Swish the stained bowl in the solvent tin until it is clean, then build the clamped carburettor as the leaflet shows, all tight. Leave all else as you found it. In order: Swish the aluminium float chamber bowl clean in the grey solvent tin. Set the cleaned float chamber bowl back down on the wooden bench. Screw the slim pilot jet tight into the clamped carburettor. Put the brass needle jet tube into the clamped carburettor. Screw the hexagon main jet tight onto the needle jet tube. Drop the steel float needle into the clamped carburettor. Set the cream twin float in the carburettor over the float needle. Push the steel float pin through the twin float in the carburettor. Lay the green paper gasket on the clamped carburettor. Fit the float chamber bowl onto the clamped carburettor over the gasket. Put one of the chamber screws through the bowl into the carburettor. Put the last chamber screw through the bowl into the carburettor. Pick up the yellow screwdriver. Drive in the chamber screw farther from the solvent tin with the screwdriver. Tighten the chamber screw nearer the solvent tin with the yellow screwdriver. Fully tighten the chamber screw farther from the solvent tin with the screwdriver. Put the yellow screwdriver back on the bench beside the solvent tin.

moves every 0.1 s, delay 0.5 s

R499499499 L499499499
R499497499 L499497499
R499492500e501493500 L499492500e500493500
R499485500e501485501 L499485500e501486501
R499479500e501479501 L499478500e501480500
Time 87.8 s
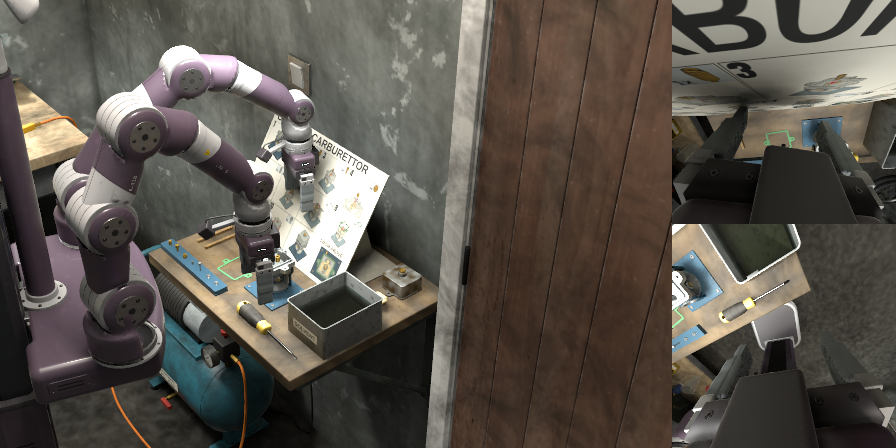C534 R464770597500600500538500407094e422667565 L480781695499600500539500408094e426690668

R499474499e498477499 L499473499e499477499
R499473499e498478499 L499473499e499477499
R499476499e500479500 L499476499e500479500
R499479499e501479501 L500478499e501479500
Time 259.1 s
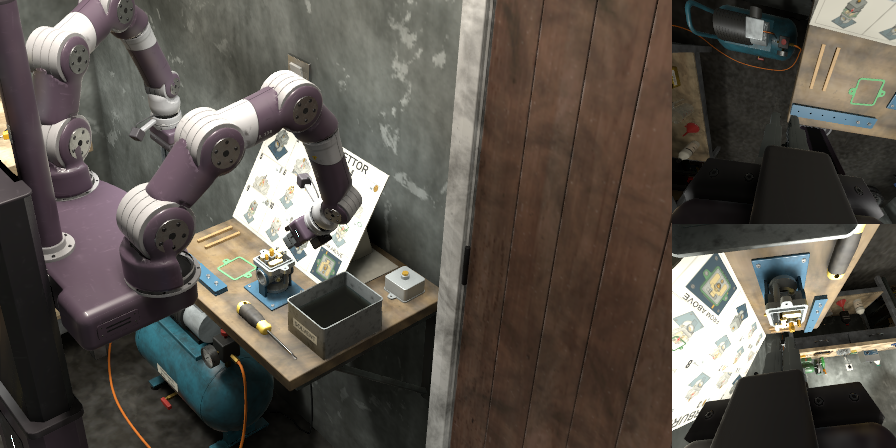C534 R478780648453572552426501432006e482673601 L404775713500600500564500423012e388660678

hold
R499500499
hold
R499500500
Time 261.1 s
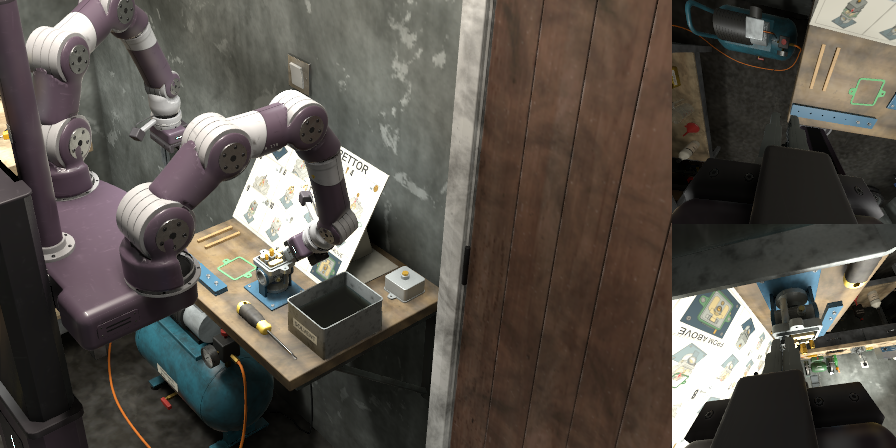C534 R477790651456571555422500437006e485684605 L404775713500600500564500423012e388660678

R497499501
R497499501
R497499501
R497499501
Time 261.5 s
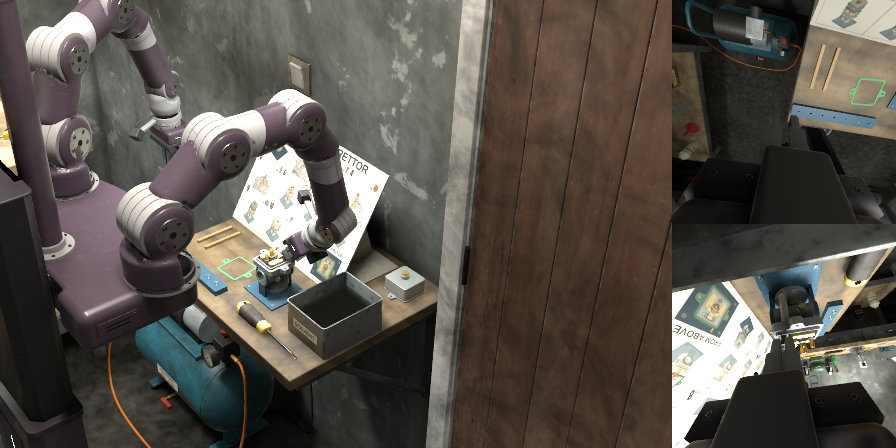C534 R476790652455571554423500437006e484684606 L404775713500600500564500423012e388660678

R497499501
R497499501
R497499501
R497499501
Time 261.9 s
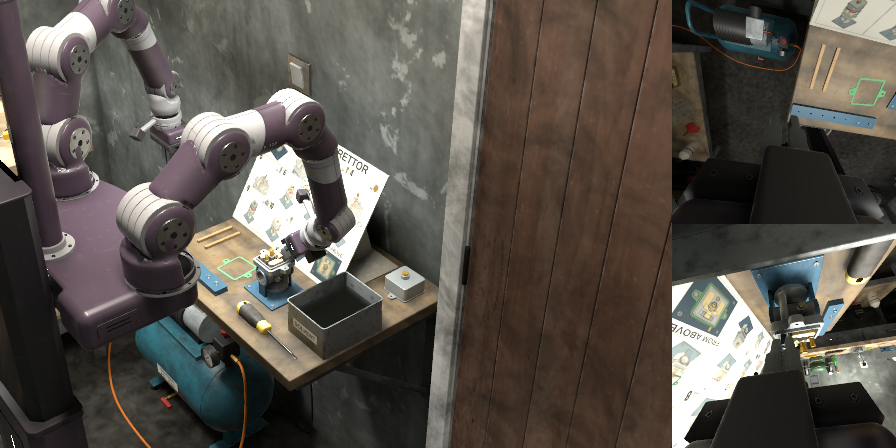C534 R475790653455571554423500437006e484684606 L404775713500600500564500423012e388660678

R497499501
R497499501
hold
R498499500
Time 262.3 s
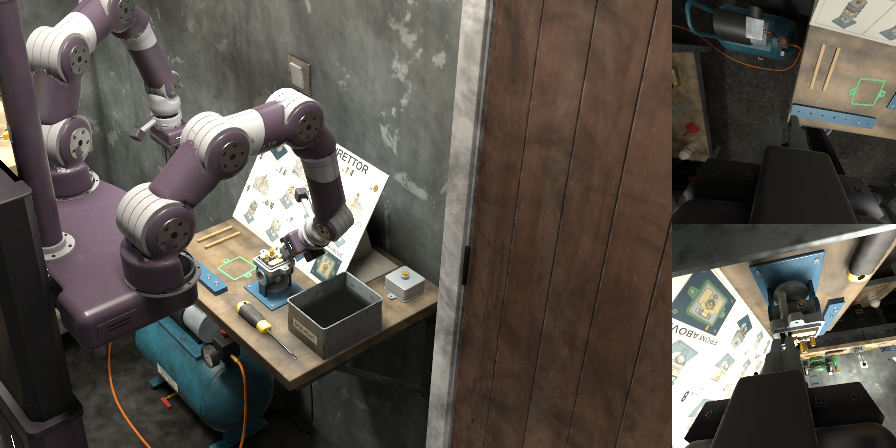C534 R475790654455571554423500436006e483684607 L404775713500600500564500423012e388660678

hold
hold
R498499499500500500510
R498499499500500500509
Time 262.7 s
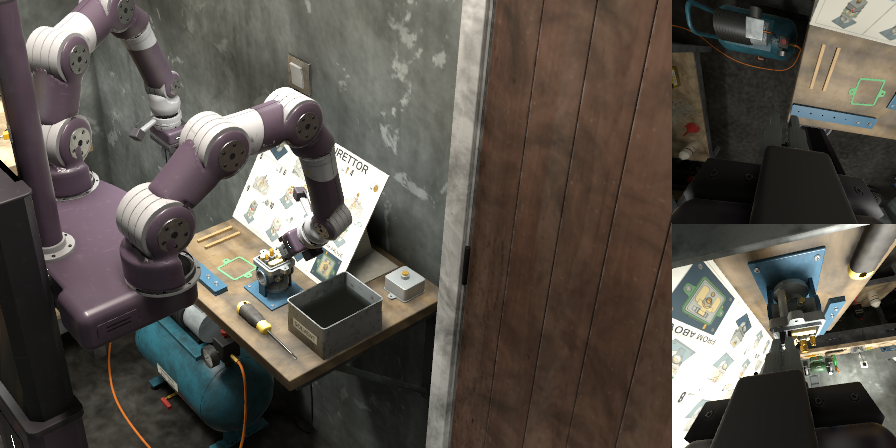C534 R474790655455571554423500436006e482684608 L404775713500600500564500423012e388660678

hold
hold
hold
R505499494500500499500
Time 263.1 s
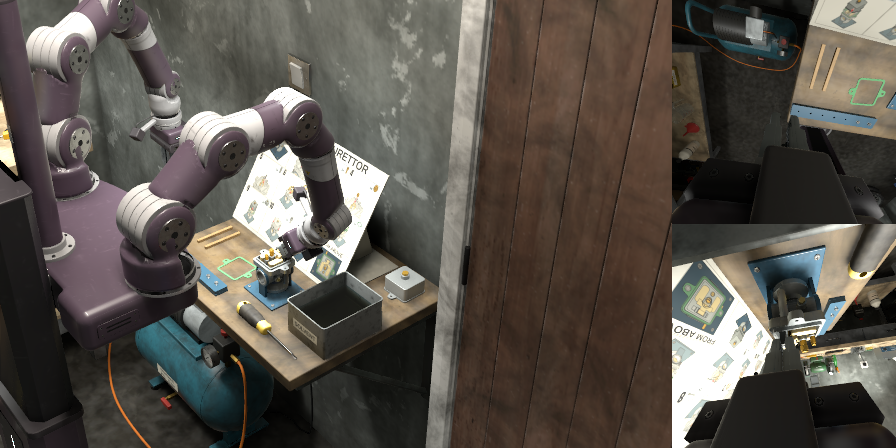C534 R474790655455571554423500437006e482684608 L404775713500600500564500423012e388660678

R510499487498500498496
R510500485492500494500
R506502490485500488500
R502503496480500484500
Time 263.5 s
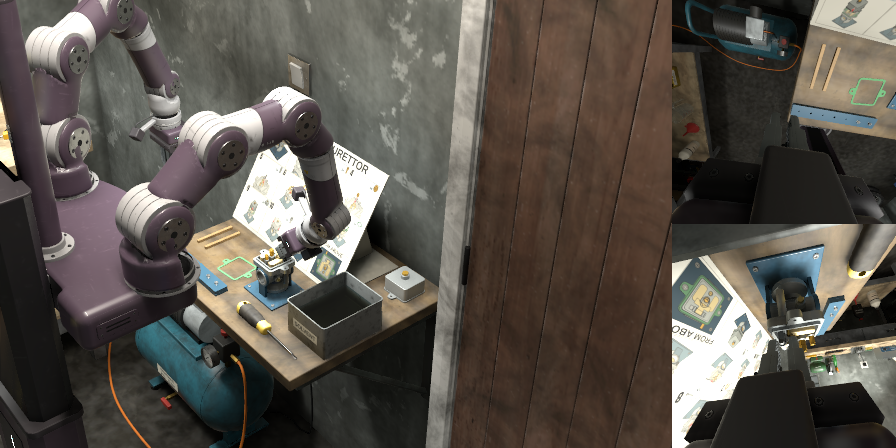C534 R473790655455571554423500437015e482684608 L404775713500600500564500423012e388660678

R500503497477500482496
R501502497477500482500
R501501497480500483500
R502501497482500484495
